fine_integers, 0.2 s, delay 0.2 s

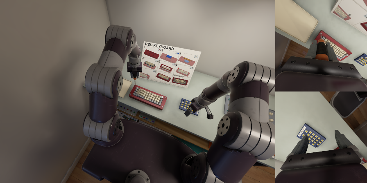R 420 -183 974, -1 0 -100, -78 63 1, 88. L 490 267 1029, -1 0 -100, 41 -91 -1, 30. Base. Head 24 60. Camera 3 27 1751, 45 20 -87, 41 -91 0
42019,-18302,97439,13522,-28289,-85,8847,48992,26663,102896,-30672,-6556,69,3006,0,0,0,4197,10504

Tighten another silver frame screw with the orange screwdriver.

42055,-18268,97428,13519,-28284,-83,8847,48980,26723,103094,-30836,-6131,-57,0,-6,2,0,4193,10504
